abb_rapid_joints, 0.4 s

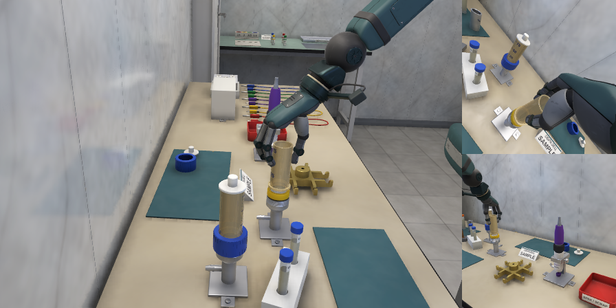R joints -19 18 115 10 0, 562 191 175, 0 0 -100, 94 33 0, 33, tips 15 21 124, 21 69 125, 4 70 125. Torso joints 588. Base. Camera 591 935 514, 9 -91 -41, -99 -12 4
MoveAbsJ [-19.2,18.4,115.3,9.6,0.1], vmax, fine, tool0;
g_MoveTo 33.1;
Set_thumb [15.4,21.4,124.3];
Set_index [21.0,69.2,125.1];
Set_middle [3.7,69.7,125.0];
Set_torso [588.1];
Set_base [0.0,0.0,0.0];

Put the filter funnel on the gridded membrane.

MoveAbsJ [-19.3,19.3,115.7,8.3,0.1], vmax, fine, tool0;
g_MoveTo 18.5;
Set_thumb [16.5,33.8,121.5];
Set_index [20.5,60.9,123.3];
Set_middle [4.0,64.7,123.4];
Set_base [0.2,0.0,0.0];
